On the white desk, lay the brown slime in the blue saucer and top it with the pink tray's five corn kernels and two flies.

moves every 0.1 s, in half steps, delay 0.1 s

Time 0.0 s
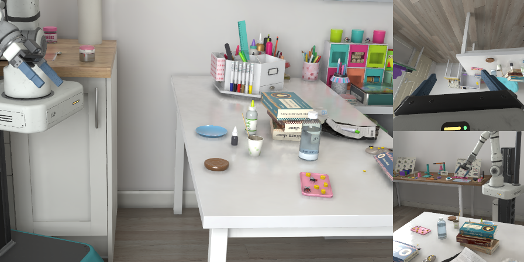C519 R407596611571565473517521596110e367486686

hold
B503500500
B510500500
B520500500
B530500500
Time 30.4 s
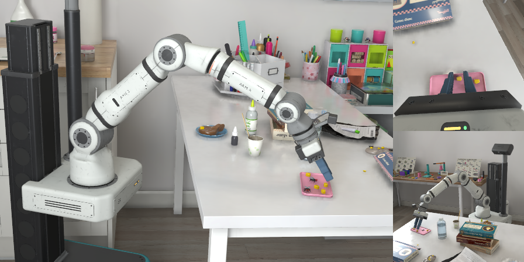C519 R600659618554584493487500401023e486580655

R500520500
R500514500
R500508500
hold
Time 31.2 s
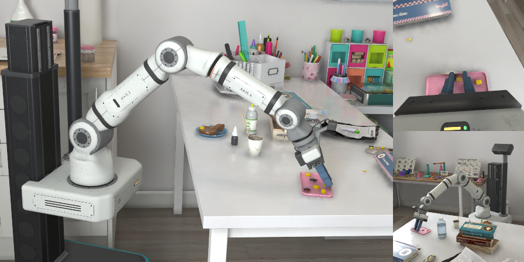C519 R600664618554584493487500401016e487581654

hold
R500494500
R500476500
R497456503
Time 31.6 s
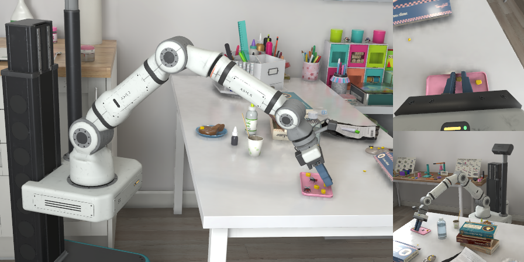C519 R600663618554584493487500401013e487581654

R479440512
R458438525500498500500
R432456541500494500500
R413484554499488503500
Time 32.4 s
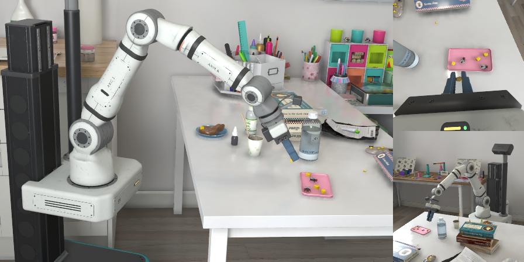C519 R572650635554584500501499400013e461561665

R402502560499478504500
R401500562499476504500
R401500562499474504500
R401502562499474504500
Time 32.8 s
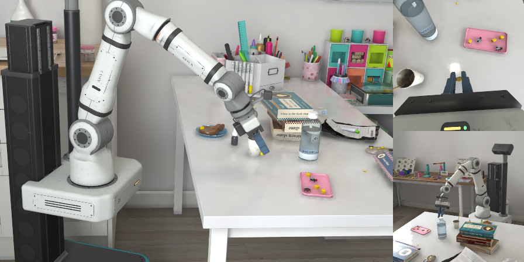C519 R551651647551586507517498402013e445555671

R404502564500474506500
R405500567500472506500
R409500574499472504500
R415500579499472504500
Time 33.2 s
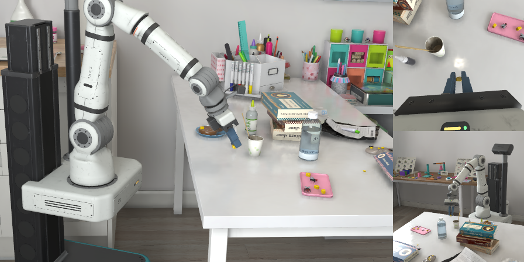C519 R534651659547587515533498406013e433553676

R423502589499474504500
R436502595499474504500
R454500603499474504500
R473500609499476504500
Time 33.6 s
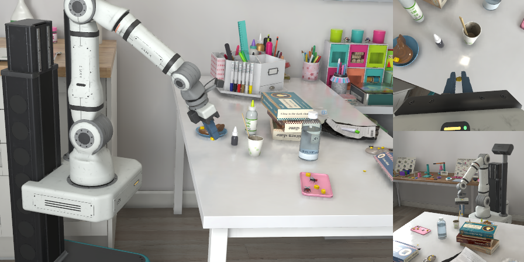C519 R519651677542588522550498413013e417552681

R494500615501478504500
R505500617501478504500
R513504616501480504500
R514508612501482502500
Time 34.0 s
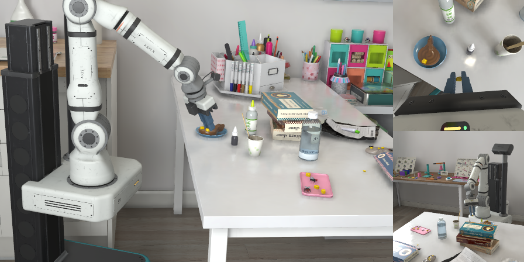C519 R517651700535590527563499422013e415552680

R514512599501486502500
R513512585501490502500
R510510564
R508508546
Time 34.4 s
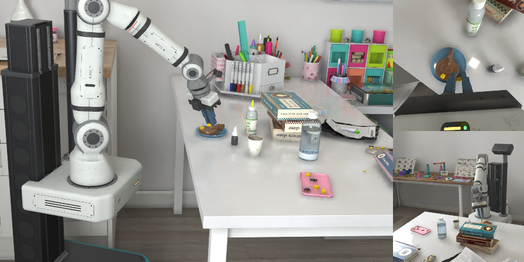C519 R519654719532590530569499428013e423552680

R505504526502500499500
hold
hold
hold
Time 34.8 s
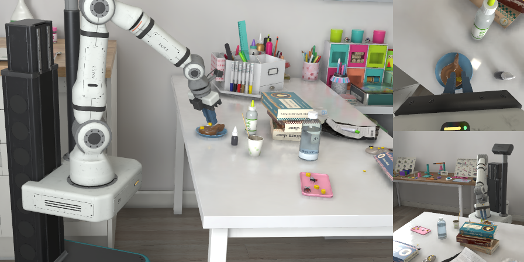C519 R520655724532590530569500428013e427552682

R500510500
R499520498
R499522498
R499518498
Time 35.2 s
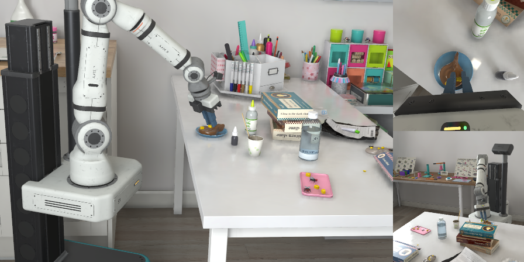C519 R520658724532590530569500428013e428552682

R500514500
R500510500500500500510
R500504500500500500504
hold
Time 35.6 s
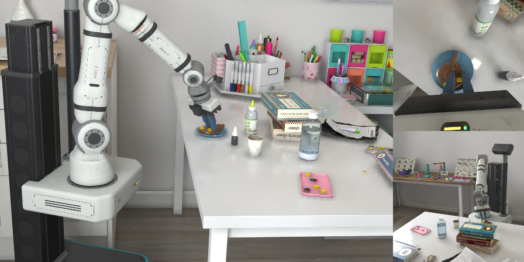C519 R520660723532590530569500428023e430552683

R500500500
R500496500
R498478501
R498460494
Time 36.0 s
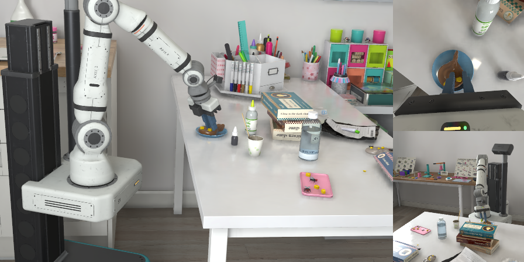C519 R520660723532590530569500428017e430552683

R494454466
R493460432500502500500
R490476406500506500500
R490492393499512498506
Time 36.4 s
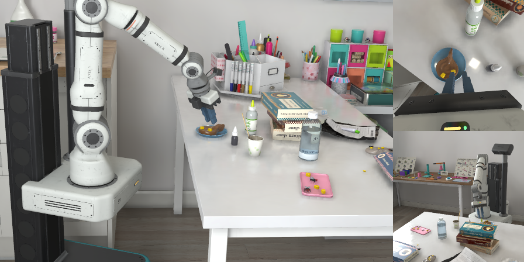C519 R519651714532590530569500427017e422552680

R491500389501516497500
R492502386501520497500
R503502387499522498500
R515502387499524498500
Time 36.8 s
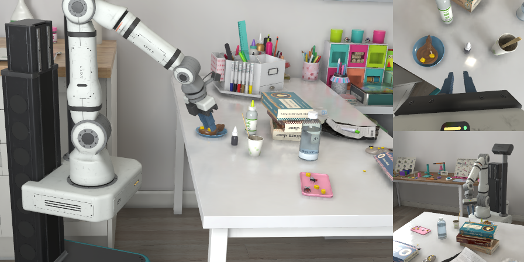C519 R517651689538589527558500419023e415552680

R531500389499524498500
R543500394499526496500
R556502400499528496500
R565502403499528496500
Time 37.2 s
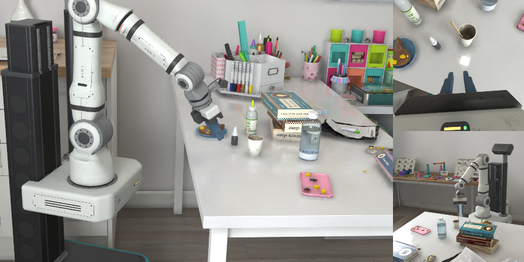C519 R524650670543588521545499411023e420552680

R576500408499528496500
R580500415501530496500
R584500420501530496500
R587500423501530496500
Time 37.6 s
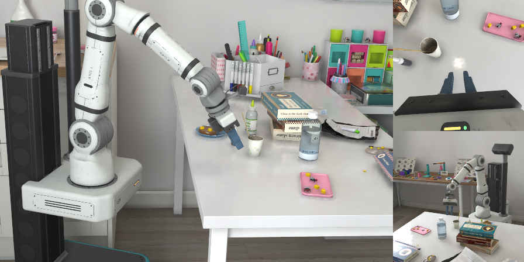C519 R539650651548587512526499404023e434553675

R590500424499528496500
R591500426499528496500
R589500426501528497500
R589500426501526496500
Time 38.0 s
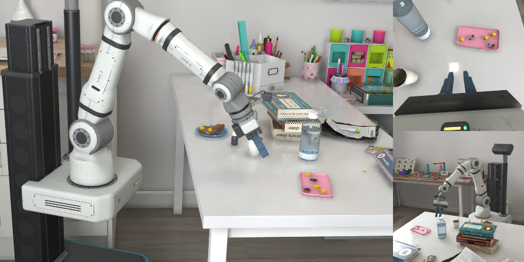C519 R557650636551586503507499400023e449557668

R588502425501524496500
R589504426501524496500
R589508428501522496500
R586512432499518496500
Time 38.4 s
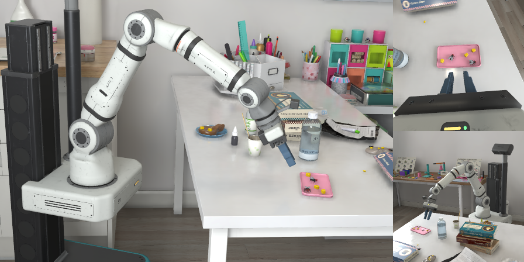C519 R575651621553585495490500400023e464564661

R574516438499514498500
R562518448499510498500
R548516462
R535512473
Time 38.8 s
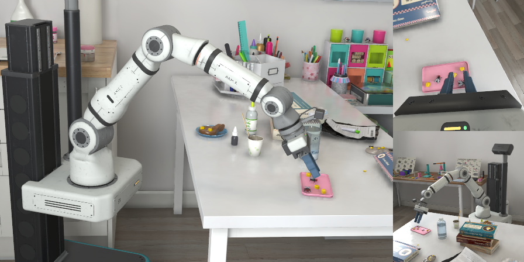C519 R590654609553584490482500402023e477573654

R518506485
hold
hold
hold
R508510499
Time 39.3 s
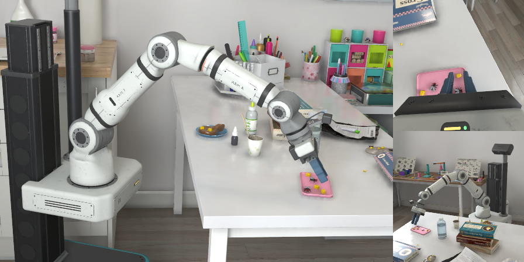C519 R593655607553584490481500402023e482577651

R516520498
R516528498
R510524499
R504520499
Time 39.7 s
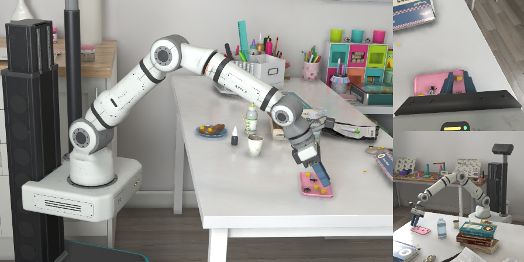C519 R596659606553584490481500402023e484580650

R502520499
R498516501
R498508501
R500502500
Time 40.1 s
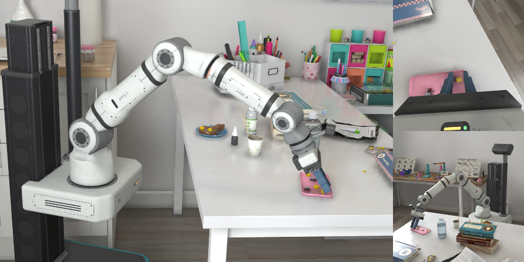C519 R596663606553584490481500402023e485581650

R500500500
R500500500500500500487
hold
hold
hold
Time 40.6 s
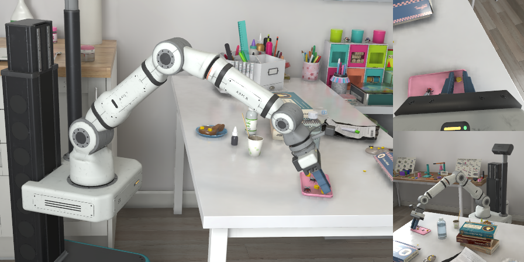C519 R596663606554584490481500402015e486581650

hold
hold
R500488500
R500466500
R488444508
